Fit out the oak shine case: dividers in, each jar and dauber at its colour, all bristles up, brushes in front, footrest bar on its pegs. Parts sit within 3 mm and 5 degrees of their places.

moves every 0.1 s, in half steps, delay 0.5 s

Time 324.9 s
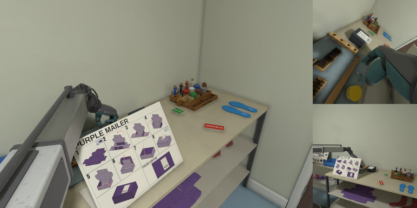C527 R434626450493600504573502568035t515522622i524573623m507573623r492531578l482532570e424576403

B517518500
B526528500
B533536500
B538540500
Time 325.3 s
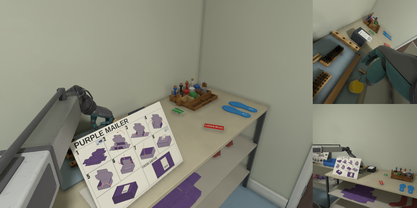C527 R431626448493600504573502568035t515522622i524573623m507573623r492531578l482532570e421576400

B539542500
B538541500
B534536500
B527529500
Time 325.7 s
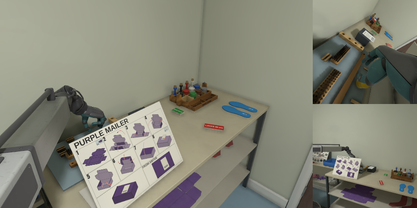C527 R419626448493600504573503568035t515522622i524573623m507573623r492531578l482532570e411576400

B519521500
B510510500
hold
hold
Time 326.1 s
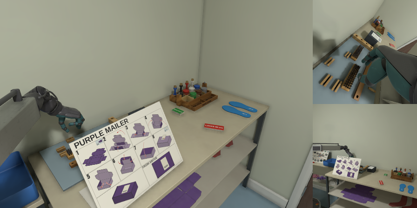C527 R393626448493600504573502568035t515522622i524573623m507573623r492531578l482532570e386576400

hold
hold
hold
hold
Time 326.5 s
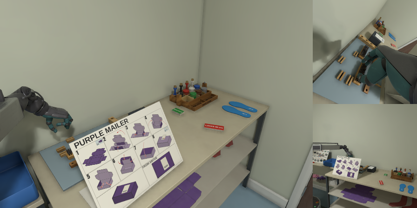C527 R383626449493600504573502568035t515522622i524573623m507573623r492531578l482532570e373576401

hold
R510504498500504500500t500498500i500502499m500502500
R520506493498508499500t500495500i500506499m500506500
R534506490498514499500t500491500i500509500m500509500
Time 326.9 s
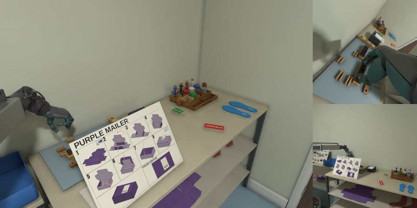C527 R384626449493600504573502568035t515522622i524573623m507573623r492531578l482532570e374576401

R548508488499520497500t500491500i500509500m500509500
R563512483497526497500
R576514479497530497500i500502500
R583514476497530497500
R588514476497528497500
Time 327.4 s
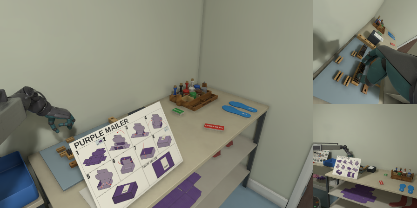C527 R387626448493600504576503565042t515519622i524577622m507577623r492531578l482532570e376576401

R591518475497528497500
R591522475497530497500
R580524479497530497500
R565524484497530497500
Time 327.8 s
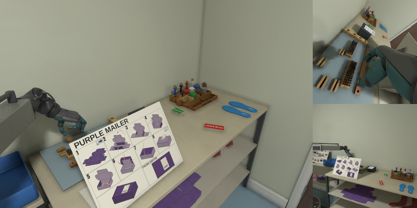C527 R400628444495600503586502551057t515512622i524584623m507584623r492531578l482532570e383577401

R546522489497528497500
R527522492497522497500
R515522495497512497500
R508520497498504499500
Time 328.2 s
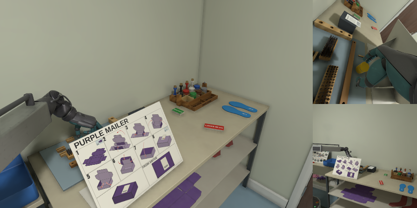C527 R420632438498600502595502530057t515512622i524583623m507584623r492531578l482532570e397581401

R503514499
hold
hold
hold
